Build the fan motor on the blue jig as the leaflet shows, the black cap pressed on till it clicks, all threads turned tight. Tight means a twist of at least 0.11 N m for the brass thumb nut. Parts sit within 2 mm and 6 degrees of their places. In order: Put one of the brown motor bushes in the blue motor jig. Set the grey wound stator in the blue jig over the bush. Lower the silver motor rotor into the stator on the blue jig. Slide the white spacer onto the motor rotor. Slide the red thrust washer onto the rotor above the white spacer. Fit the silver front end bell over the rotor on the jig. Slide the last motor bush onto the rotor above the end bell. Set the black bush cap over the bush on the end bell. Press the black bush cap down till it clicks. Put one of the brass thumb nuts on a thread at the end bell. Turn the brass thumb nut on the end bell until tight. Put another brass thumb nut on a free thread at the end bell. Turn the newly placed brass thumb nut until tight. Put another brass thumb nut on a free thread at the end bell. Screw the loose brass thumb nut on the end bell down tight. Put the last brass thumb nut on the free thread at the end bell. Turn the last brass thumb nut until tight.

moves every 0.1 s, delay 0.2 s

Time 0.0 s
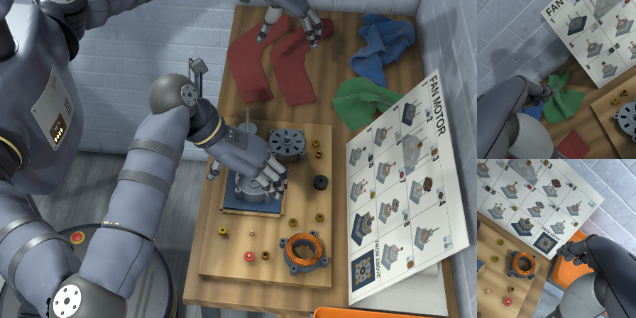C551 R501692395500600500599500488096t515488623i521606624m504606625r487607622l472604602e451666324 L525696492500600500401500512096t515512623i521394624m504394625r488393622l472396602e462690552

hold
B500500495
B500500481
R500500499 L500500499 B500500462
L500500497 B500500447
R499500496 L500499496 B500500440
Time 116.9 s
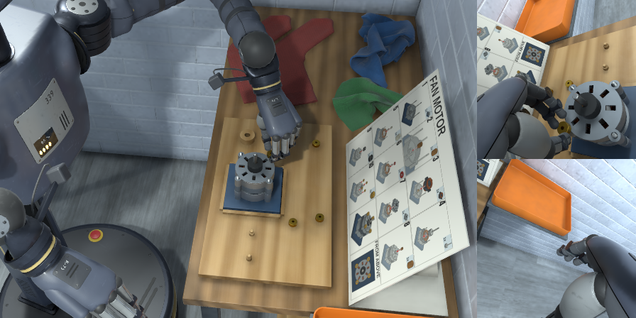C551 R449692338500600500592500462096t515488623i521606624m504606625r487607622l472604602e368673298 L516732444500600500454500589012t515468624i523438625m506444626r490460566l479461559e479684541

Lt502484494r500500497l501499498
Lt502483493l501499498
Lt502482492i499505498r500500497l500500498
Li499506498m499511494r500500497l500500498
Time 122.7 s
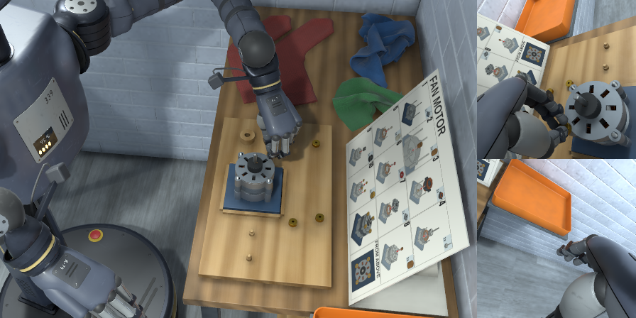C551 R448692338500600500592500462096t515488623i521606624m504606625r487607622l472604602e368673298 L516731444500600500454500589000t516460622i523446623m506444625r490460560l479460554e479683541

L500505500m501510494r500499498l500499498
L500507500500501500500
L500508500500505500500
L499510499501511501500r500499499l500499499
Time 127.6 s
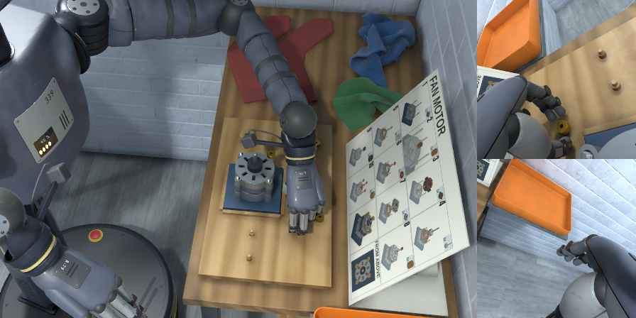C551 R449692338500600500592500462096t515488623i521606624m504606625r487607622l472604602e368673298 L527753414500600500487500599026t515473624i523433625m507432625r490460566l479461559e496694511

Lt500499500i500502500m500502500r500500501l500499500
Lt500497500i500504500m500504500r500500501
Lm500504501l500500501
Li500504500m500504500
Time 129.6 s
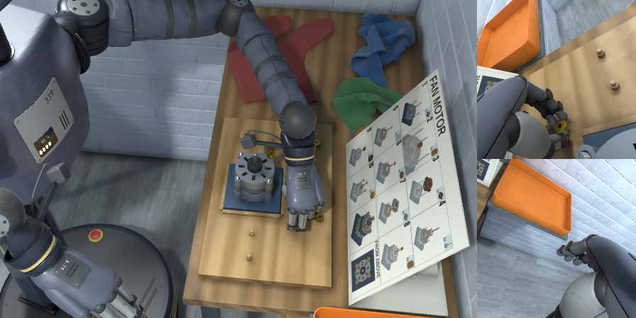C551 R449692338500600500592500462096t515488623i521606624m504606625r487607622l472604602e368673298 L527751414500600500487500599011t515466624i524440625m506441625r490460559l479460553e497692511

L496460502r500499498l500499499
L490465505500498500500e498482510
L481473510500496500500
L472479514500494500500
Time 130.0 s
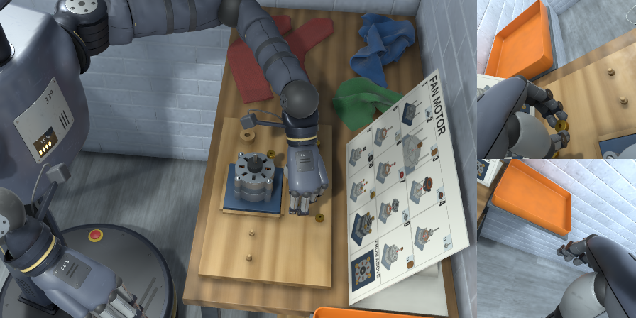C551 R449692338500600500592500462096t515488623i521606624m504606625r487607622l472604602e368673298 L526735414500600500487500599011t515466624i524440625m507441625r490458557l478459552e496685514

L464486519500492500500
L459490522500492500500r499499500
L458495522500492501500
L462499519500493501500
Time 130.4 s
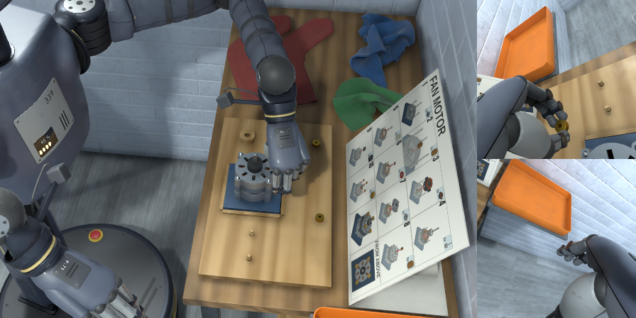C551 R449692338500600500592500462096t515488623i521606624m504606625r487607622l472604602e368673298 L513727421501600499477501597011t515466624i524440625m507441625r490458556l478458551e491681525

L473504513501495501500e491497514
L484508508501497501500
L494506503
hold
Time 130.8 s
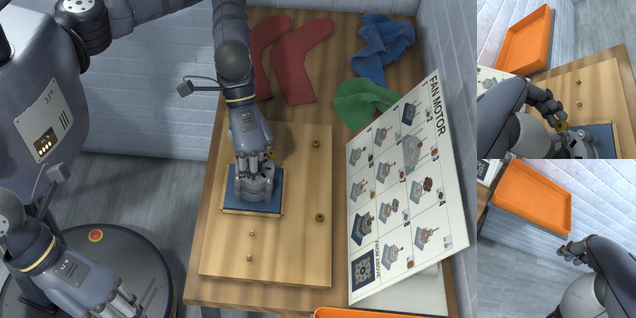C551 R448692338500600500592500462096t515488623i521606624m504606625r487607622l472604602e368674298 L499727429501600500468500595011t515466624i524440625m507441625r490457556l478458551e487681533

L500500500
hold
hold
L500505500
L499510501
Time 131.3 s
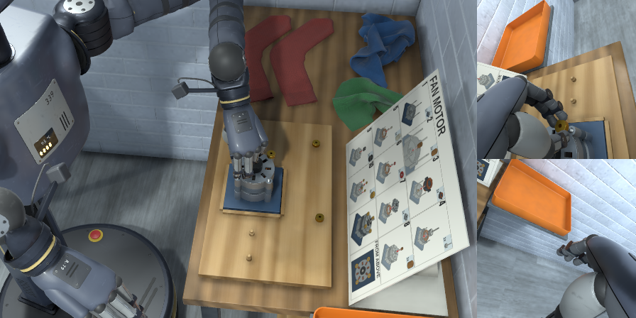C551 R449692338500600500592500462096t515488623i521606624m504606625r487607622l472604602e368674298 L498728429500600500467500595011t515466624i524440625m507441625r490457556l478458551e487681533

L499510501
L500507500500502500500
L500504500500516500500
L500502500500529500500
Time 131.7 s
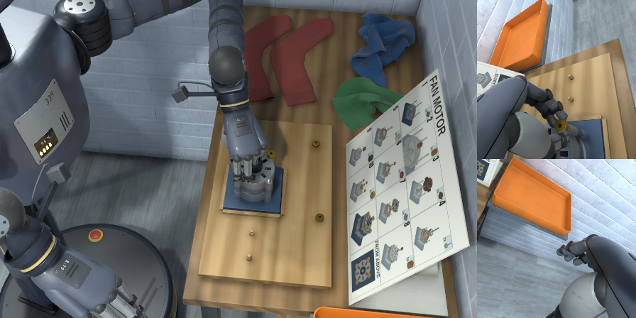C551 R449692338500600500592500462096t515488623i521606624m504606625r487607622l472604602e368674298 L498731429500600500468500595011t515466624i524440625m507441625r490457556l478458551e486683533

L500500500499522500500
hold
hold
hold
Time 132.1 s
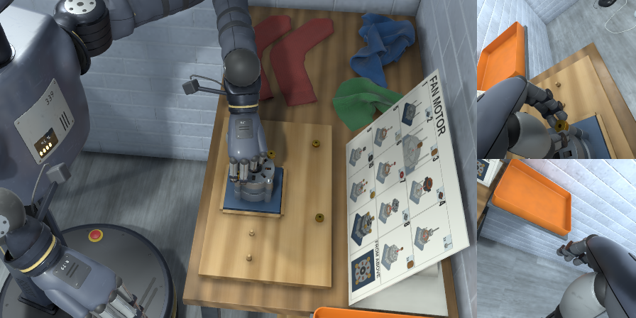C551 R449692338500600500592500462096t515488623i521606624m504606625r487607622l472604602e368674298 L498732429500600499496501600010t516466624i524440625m506441625r490457556l478458551e487683532

Lt500495498i500503499m500502499
Lt500499500i500499500m500501500
Lt500501500i500498500m500498500
Lt500503500i500497500m500497500
Lt500504500i500496500m500496500
Lt500505500i500496500m500493500r500501502l500501501
Li500496500r500501504l500500503
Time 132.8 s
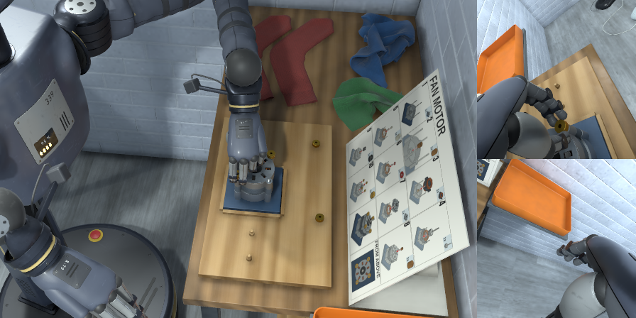C551 R449692338500600500592500462096t515488623i521606624m504606625r487607622l472604602e368674298 L498732429500600499496501600015t515468624i524438625m506439625r490457556l478458551e487683532

Ll500501504
Lt500501500r500501506
Lt500501500l501502504
L500500497r500501505
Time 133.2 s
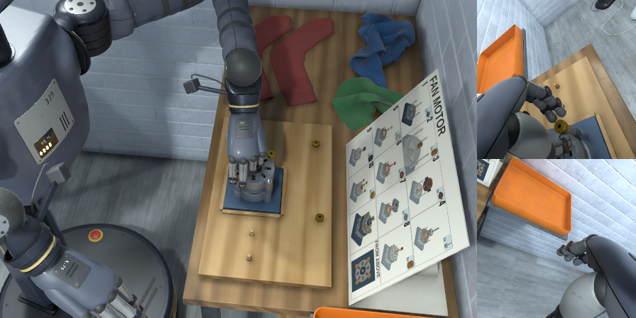C551 R449692338500600500592500462096t515488623i521606624m504606625r487607622l472604602e368674298 L498732429500600499496501600025t515473624i524433625m506433625r490458560l478459555e487683532

L500501492501500499500r500500502l501501503
L502501490r500500502
L506500491501500500500l500500502
L508500492
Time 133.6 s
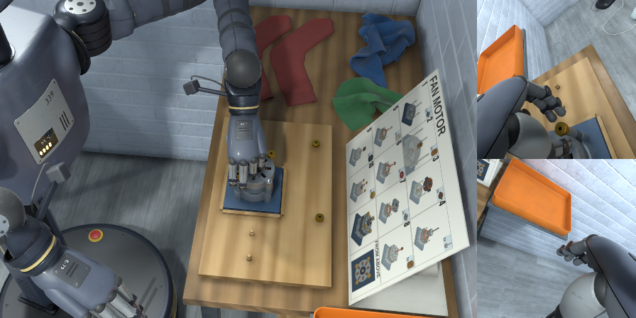C551 R449692338500600500592500462096t515488623i521606624m504606625r487607622l472604602e368674298 L498732427501600500496500600027t515475624i524433625m506433625r490460565l479461558e488683530

L508500491t498494499
L504500490t498491499
L499500489t500490499l501500500
L495499490t502490499
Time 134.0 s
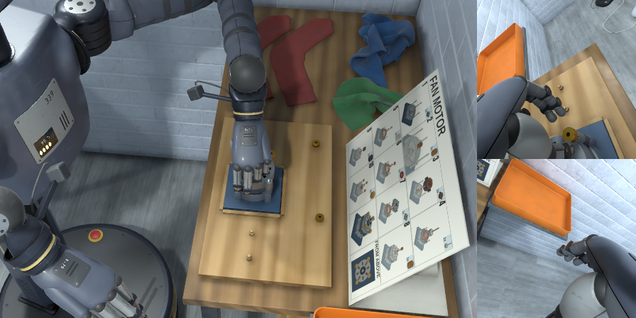C551 R449692338500600500592500462096t515488623i521606624m504606625r487607622l472604602e368674298 L501732424500600501496499600032t514480625i524433625m506433625r490460566l478461560e491683526

L491499493t504491499e503496494
L489500497t506494499
L489500501t505499500
L491500505t502503501
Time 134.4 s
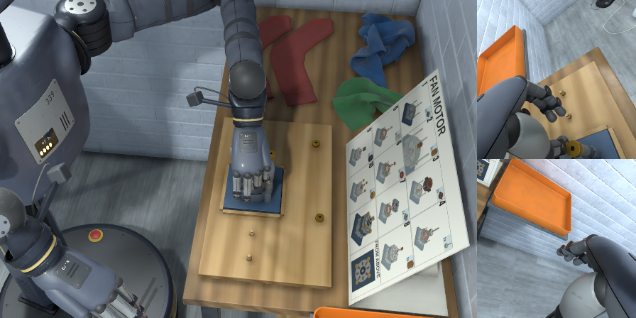C551 R449692337500600500592500462096t515488623i521606624m504606625r487607622l472604602e368673298 L499732421500600501496499600021t513469623i524433625m506433625r490460566l479461560e492683524

L495500507t500505501
L498500508t499506501
L501500509t498507501
L505501510t497509501
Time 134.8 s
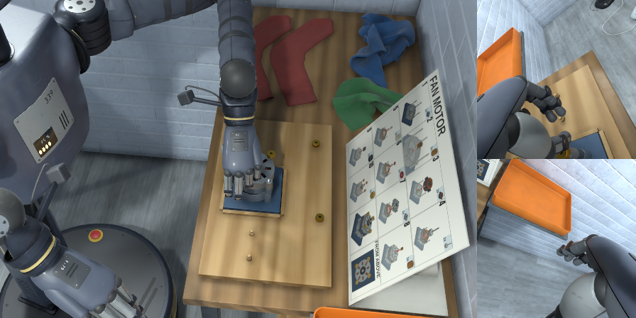C551 R449692337500600500592500461096t515488623i521606624m504606625r487607622l472604602e368673298 L495732422501600501496499600020t517468623i524433625m506433625r490460566l479461560e491683526

L509501509t495510501
L511501505t493511501
L513501501t491509501
L513500496t490503500
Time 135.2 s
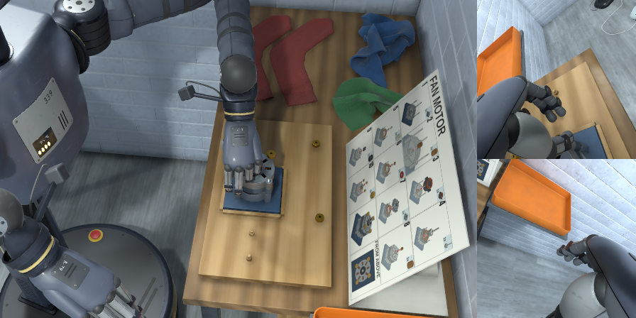C551 R448692338500600500592500462096t515488623i521606624m504606625r487607622l472604602e368673298 L496732426500600501496499600026t521474624i524433625m506433625r490460566l479461560e489683529

L509500492t493498500
L503500491t498496500
L498500491t503494500
L496500493t505494499
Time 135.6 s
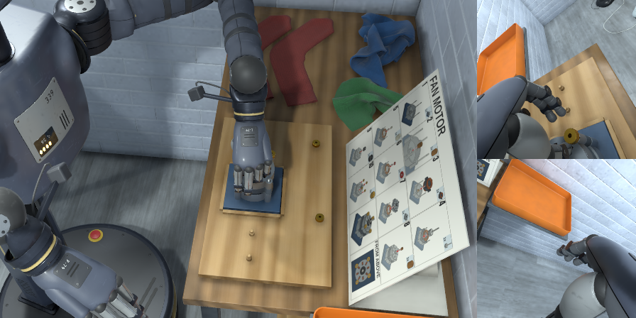C551 R449692338500600500592500462096t515488623i521606624m504606625r487607622l472604602e368673298 L501732424500600501496499600032t510480625i524433625m506433625r490460566l479461560e491683526

L492500494t506493499
L489500497t507495499
L488500500t508497500
L488499504t510499501
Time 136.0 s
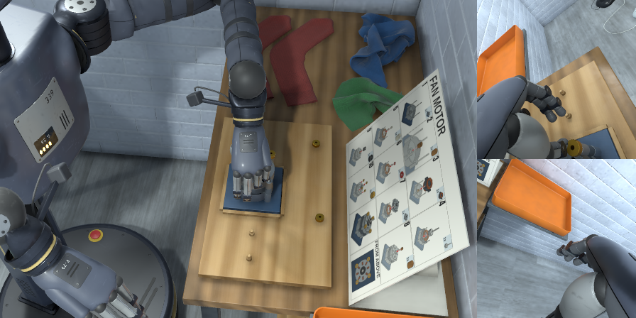C551 R449692338500600500592500462096t515488623i521606624m504606625r487607622l472604602e368673298 L500732421501600501496499600026t510474624i524433625m506433625r490460566l479461560e492683524

L491499508t508503501
L497500510t503504501
L501501509t499503501
L505500508t496503501
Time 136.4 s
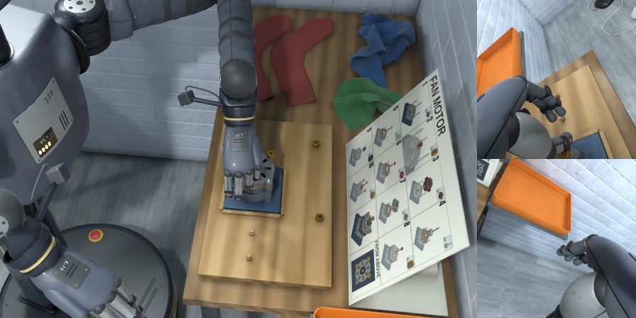C551 R448692338500600500592500462096t515488623i521606624m504606625r487607622l472604602e368673298 L495732423501600501496499600024t519471624i524433625m506433625r490460566l479461560e490683527

L507500506t495503500
L510500503t493504500
L513500500t491503500
L513500497t489501500
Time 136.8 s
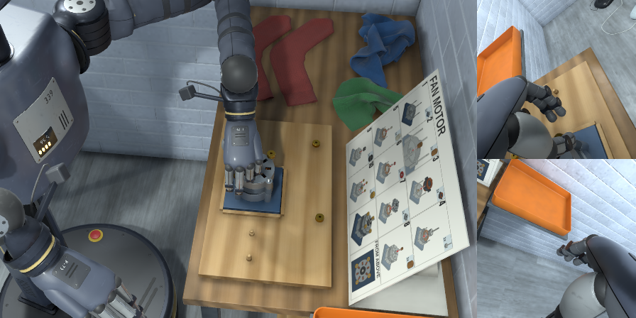C551 R448692338500600500592500462096t515488623i521606624m504606625r487607622l472604602e368673298 L496732426500600501496499600025t522473624i524433625m506433625r490460566l479461560e489683529

L510500492t489496499
L505500489t493493499e506498490
L499499490t498494499e505497492
L495499493t501495500e504497493
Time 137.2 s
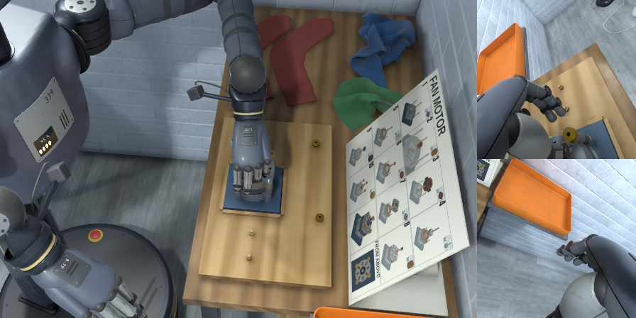C551 R449692338500600500592500462096t515488623i521606624m504606625r487607622l472604602e368673298 L501733424500600501496499600030t510477624i524433625m506433625r490460566l479461560e491683526

L492500495t504499500
L491500497t506500500
L490500500t508502500
L489500504t509504501
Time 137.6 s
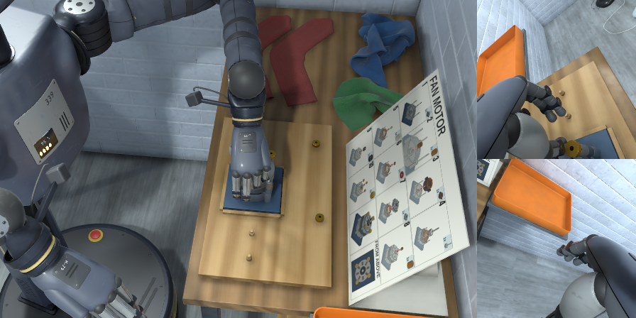C551 R449692338500600500592500461096t515488623i521606624m504606625r487607622l472604602e368674298 L499732421501600501496499600024t509471624i524433625m506433625r490460566l479461560e492682524

L491500508t508506502
L496501510t505507502
L502501510
L505500509t499504500
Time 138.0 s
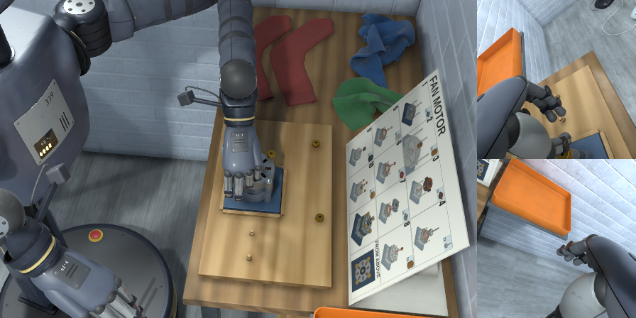C551 R448692337500600500592500461096t515488623i521606624m504606625r487607622l472604602e368674298 L495732422501600501496499600025t519472624i524433625m506433625r490460566l479461560e491682526

L507500506t497503500
L509500503t495502500
L511500500t494500500
L511500496t493498500
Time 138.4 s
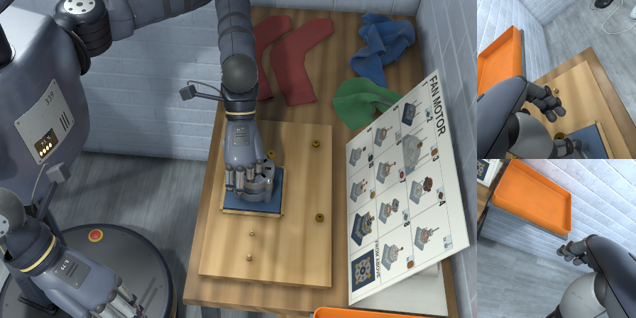C551 R449692338500600500592500462096t515488623i521606624m504606625r487607622l472604602e368674298 L497732426500600501496499600029t521476625i524433625m506433625r490460566l479461560e489683529

L508500492t492495499
L504500490t494492499
L499500489t497490499
L495500491t500491499
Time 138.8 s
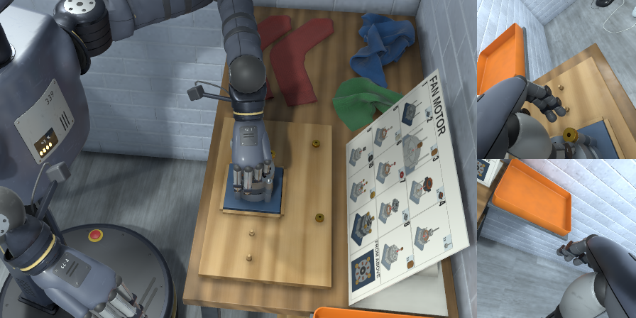C551 R449692338500600500592500462096t515488623i521606624m504606625r487607622l472604602e368674298 L501732424500600501496499600033t513480625i524433625m506433625r490460566l479461560e491683526

L492500494t502493499
L490500498t504497499
L490500501t505500500
L491500504t505502501
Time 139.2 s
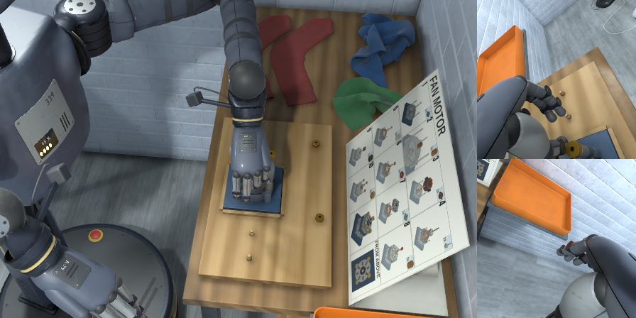C551 R449692338500600500592500461096t515488623i521606624m504606625r487607622l472604602e368674298 L499732421500600501496499600022t511469623i524433625m506433625r490460566l479461560e492683524

L494500507t504504501
L497500509t503506501
L501500510t501507501
L504500510t499509502
